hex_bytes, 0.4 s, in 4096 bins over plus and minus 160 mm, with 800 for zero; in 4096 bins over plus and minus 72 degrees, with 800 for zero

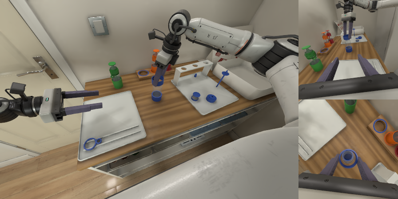R 48 331 431, -20 97 11, 49 0 87, 65. L -226 323 287, 83 32 45, 48 0 -88, 72. Base. Head -20 49. Camera 1340, 0 75 66, 100 0 0

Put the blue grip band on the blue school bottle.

7ED7FF8F87F67887FF86F8008008008008008006F3800800800800800
